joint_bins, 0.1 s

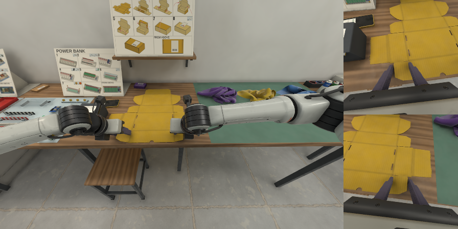R joints 90 26 -101 113 -126 76 95, 497 -50 19, 50 6 -86, 1 -100 -7, 55. L joints 68 62 -78 124 -128 73 67, 493 236 19, 50 -5 -86, 1 -100 7, 55. Torso joints 301. Base. Head 0 43. Camera 153 0 455, 73 0 -68, 0 -100 0

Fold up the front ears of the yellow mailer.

128 126 129 127 129 129 128 109 129 127 128 128 128 129 129 111 128 128 128 128 128 128
